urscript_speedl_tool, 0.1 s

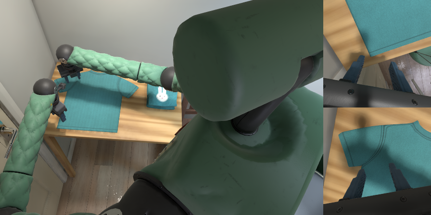R -355 1055 826, -6 99 11, 86 0 52, 50. L -372 1035 584, 1 100 0, 82 -1 -57, 53. Base. Camera 1139, 9 84 54, 99 -11 0

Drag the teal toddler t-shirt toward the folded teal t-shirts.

speedl(in_tool([0.057, -0.104, 0.052, 0.07, 0.06, 0.01]), a=5) # right
rq_move(148) # right
speedl(in_tool([-0.022, -0.023, 0.062, 0.04, -0.07, -0.71]), a=5) # left
rq_move(141) # left
set_base([0.000, 0.000, 0.00])
